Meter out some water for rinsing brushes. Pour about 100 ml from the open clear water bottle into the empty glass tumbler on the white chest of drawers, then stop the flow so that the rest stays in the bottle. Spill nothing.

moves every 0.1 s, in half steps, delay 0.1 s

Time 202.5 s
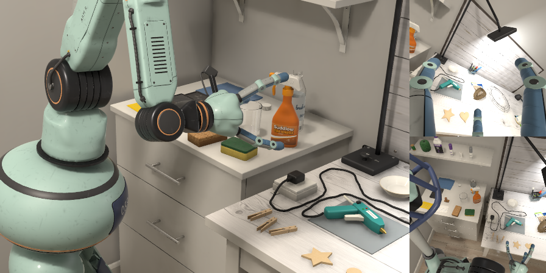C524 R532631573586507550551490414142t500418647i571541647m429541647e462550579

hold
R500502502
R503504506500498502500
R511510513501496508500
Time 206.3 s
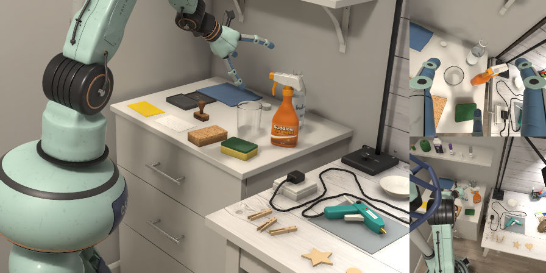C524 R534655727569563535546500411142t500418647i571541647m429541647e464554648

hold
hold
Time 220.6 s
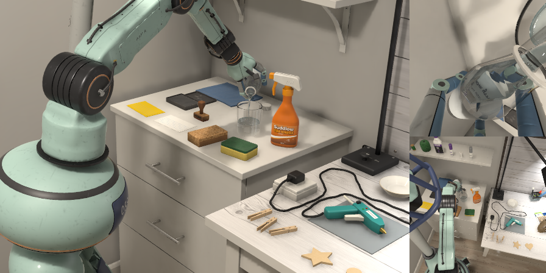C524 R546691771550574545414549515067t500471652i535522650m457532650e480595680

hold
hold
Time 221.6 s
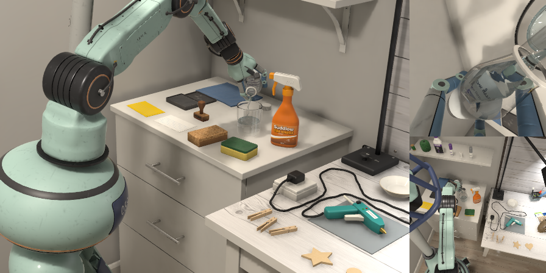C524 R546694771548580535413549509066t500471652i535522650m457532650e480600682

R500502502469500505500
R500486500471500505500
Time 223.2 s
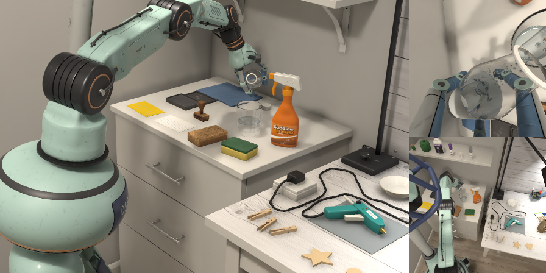C524 R545690771544589511411545496066t500471652i535522650m457533650e477615689

R504496498500500498500
R509490495499498494500
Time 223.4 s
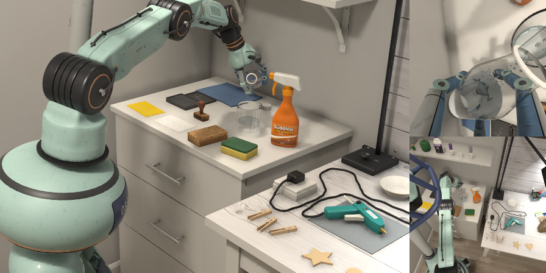C524 R546690771545589511411546495066t500471652i535522650m457533650e477615689

R513484491495496491500
R517478486491494487500
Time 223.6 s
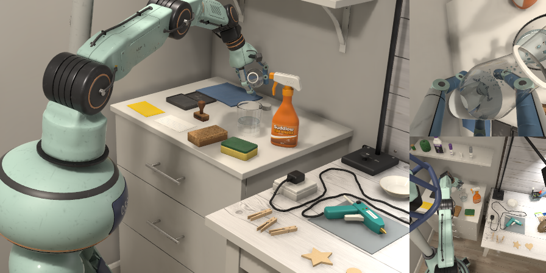C524 R547688770548587510413548493066t500471652i535522650m457533650e477613688

R526472482488492483500
R530468479486490479500
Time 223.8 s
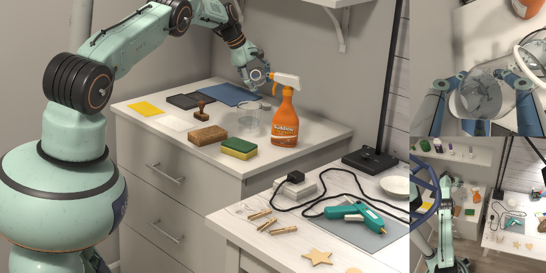C524 R550685768553585508416553489066t500471652i535522650m457533650e477611688

R532470479482488478500
R530476481478486478500
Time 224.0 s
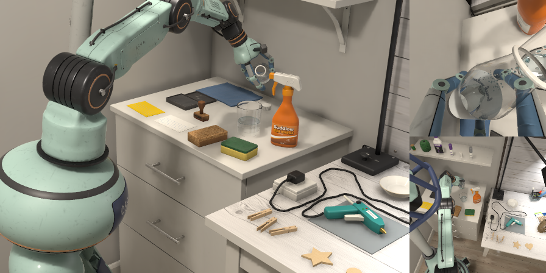C524 R554682765559581505421559481066t500471652i535522650m457533650e477609687

R526484484476486478500
R521490488474488479500
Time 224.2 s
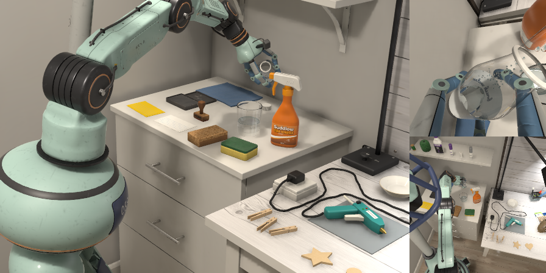C524 R557680763565576502428563472066t500471652i535522650m457533650e477610688

R517498490472488481500
R515504493471486483500
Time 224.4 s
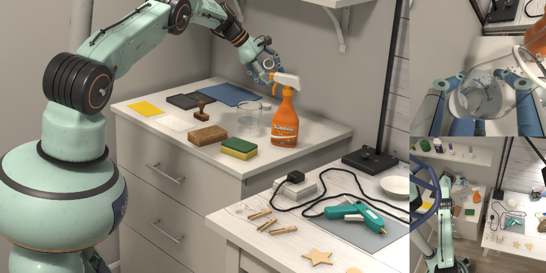C524 R559679762570571497434564462066t500471652i535522650m457533650e477613689

R515506495471484485500
R515508495471484485500
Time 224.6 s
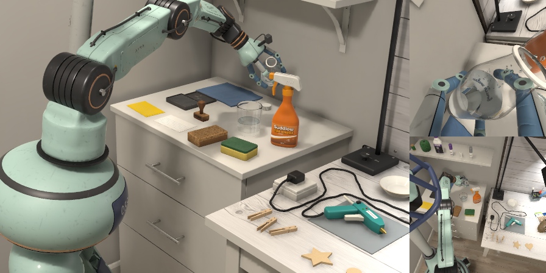C524 R561680761574567494440563451066t500471652i535522650m457533650e476616690

R515506493471482485500
R515506493473482487500
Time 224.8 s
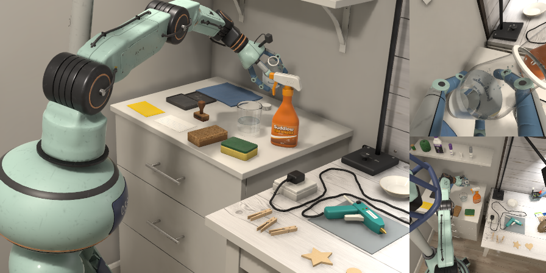C524 R563680761578562492447560440066t500471652i535522650m457533650e476619690

R517506494473482487500
R517508494473480489500
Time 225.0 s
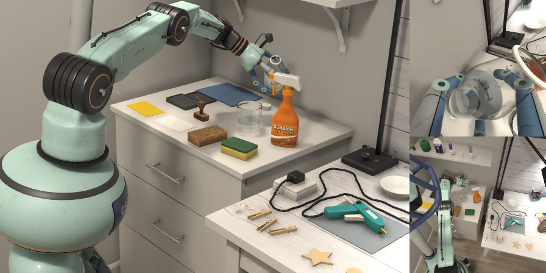C524 R565681760582557491454555431066t500471652i535522650m457533650e476620691

R515506493473480491500
R515504493473480491500
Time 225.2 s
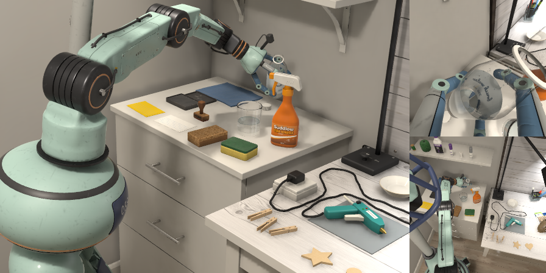C524 R566682759584554492461549422066t500471652i535522650m457533650e476620690

R515506493473478491500
R515506491474478494500
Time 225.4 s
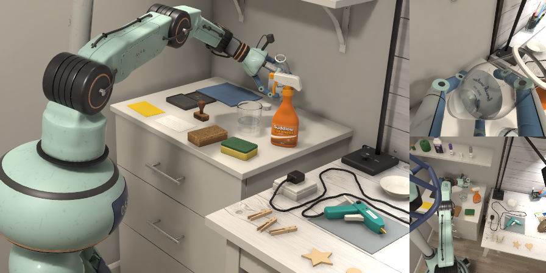C524 R568682759586550493469542415066t500471652i535522650m457533650e477620690

R517510488472480495500
R520516484472482497500
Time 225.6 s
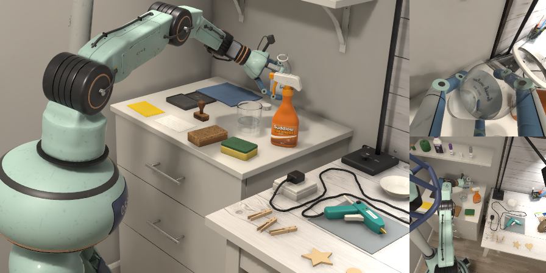C524 R570683757588548495477533408066t500471652i535522650m457532650e478619689

R524526478470484499500
R527532472470488501500
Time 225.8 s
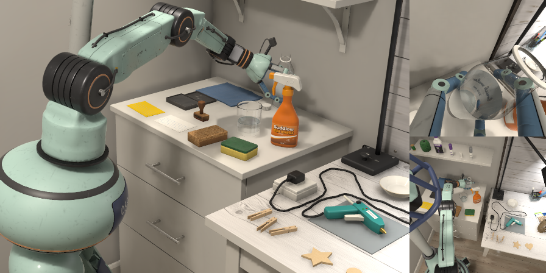C524 R573685755588547495483522404066t500471652i535522650m457532650e480620688

R527538468474492504500
R527540468476496504500
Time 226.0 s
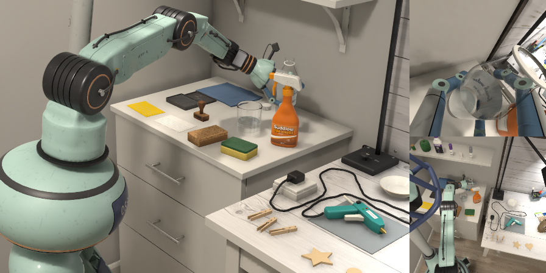C524 R576690752588547493486512402066t500471652i535522650m457532650e481623688

R521538472480498502500
R516534477484500500500
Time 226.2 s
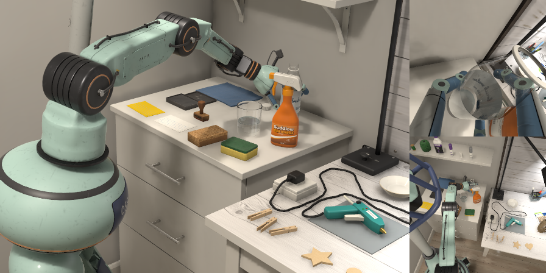C524 R578694748587547490487504401066t500471652i535522650m457532650e483627687

R512526483490500501500
R507518491494500501500
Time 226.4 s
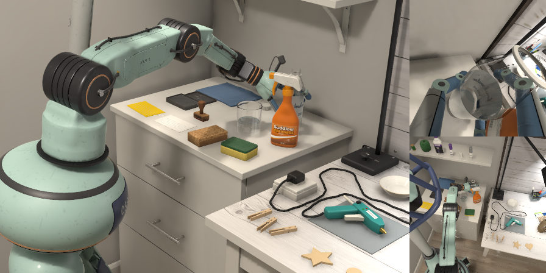C524 R579697746587547488486499401066t500471652i535522650m457532650e483631687

R502508496
R500504500
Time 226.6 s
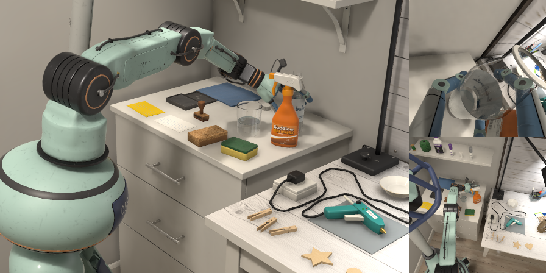C524 R580698746587547487486498401066t500471652i535522650m457532650e484632687

R500504500
R500504500
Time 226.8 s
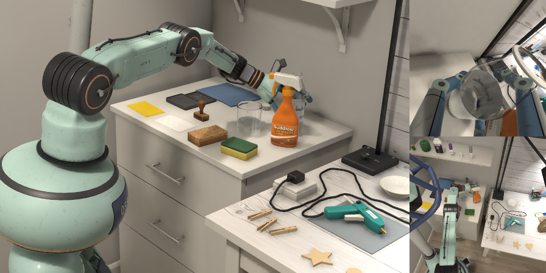C524 R580698746587547487486498401067t500471652i535522650m457532650e484632687

hold
hold
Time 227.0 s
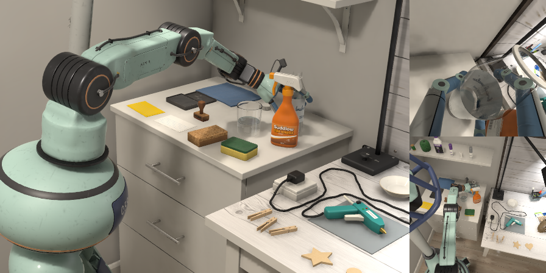C524 R580698746587547487486498401067t500471652i535522650m457532650e484632687

Rt500487499i516509500m492504500
Rt500479501m495503501
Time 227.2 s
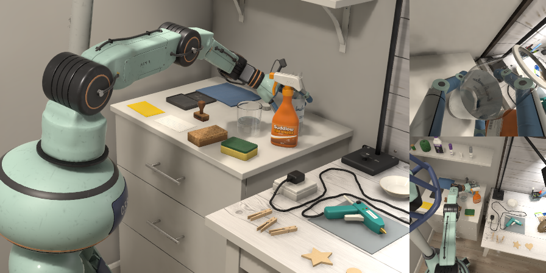C524 R580698746587547487486498401071t500469651i539523650m457533650e484632687

Rt500477501i515510499
Rt500477499i512508499m496503501
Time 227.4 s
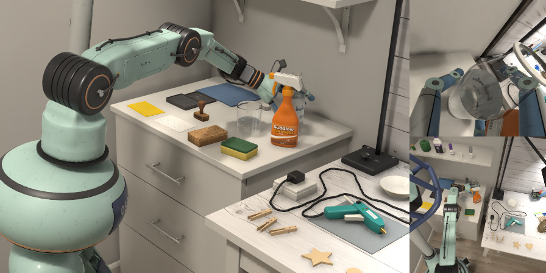C524 R580699746587547487486498401094t500452653i550530650m452535651e484632687

Rt500477497i506504500m495503500
Rt500479496i507503500m489503499
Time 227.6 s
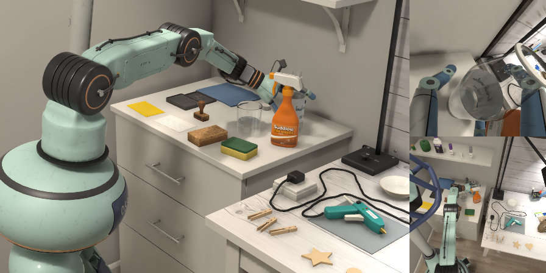C524 R580698746587547487486498401111t500438651i556534650m449537651e484632687

Rt500486497i508503499m486502497
Rt500490498i509503499m486502497
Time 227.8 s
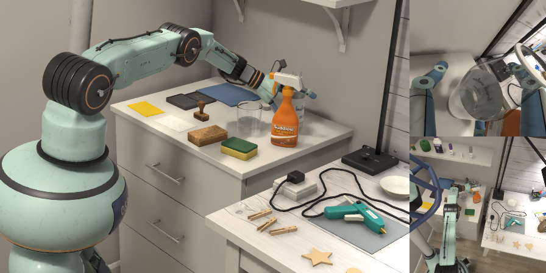C524 R580698746587547487486498401126t500426649i560536649m441538650e484632687

Rt500493499i508504498m488503497
Rt500494499i508504498
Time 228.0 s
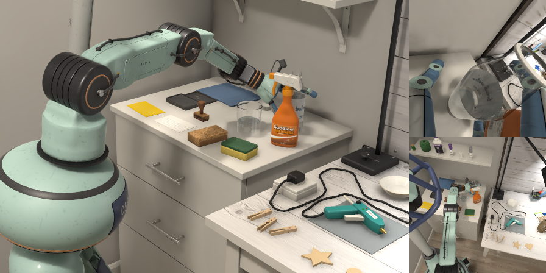C524 R580698746587547487486498401139t500421648i565538649m433540648e484632687

Rt500495498
Rt500498499
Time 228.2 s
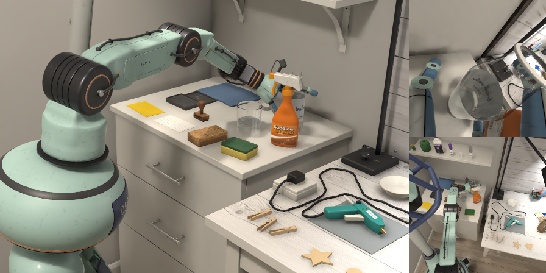C524 R580698746587547487486498401142t500418647i570540647m430541647e484632687

Rt500500499
R498496498t500501500
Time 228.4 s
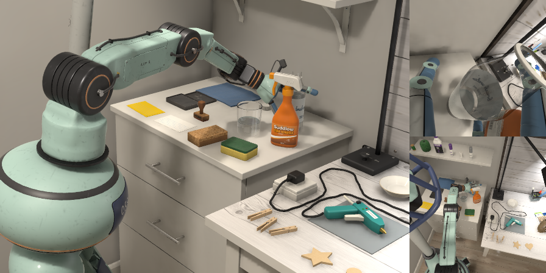C524 R580698746587547487486498401142t500417646i571541647m430541647e484632687

R496488498
R492472497
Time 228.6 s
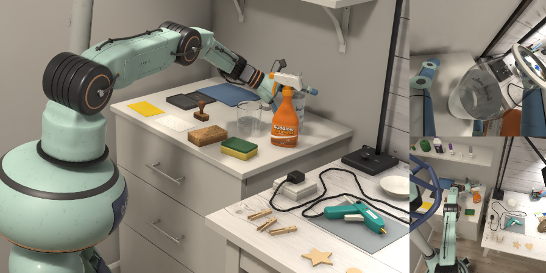C524 R579697746587547487486498401142t500418646i571541647m430541647e484630687

R486458497
R478444498
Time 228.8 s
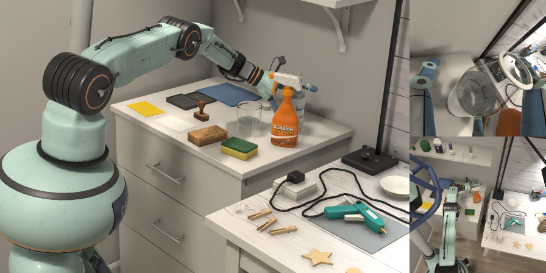C524 R578693745587547487487498401142t500418646i571541647m430541647e483624687

R470436501
R459432504
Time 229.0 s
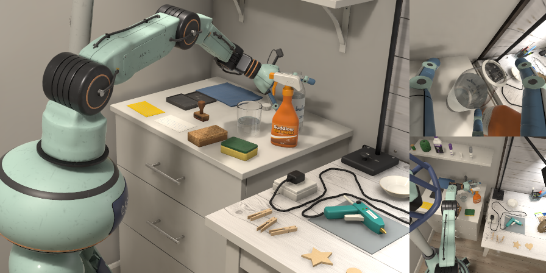C524 R575686745587547488487498401142t500418646i571541647m430541647e482616686

R449430505
R441436507
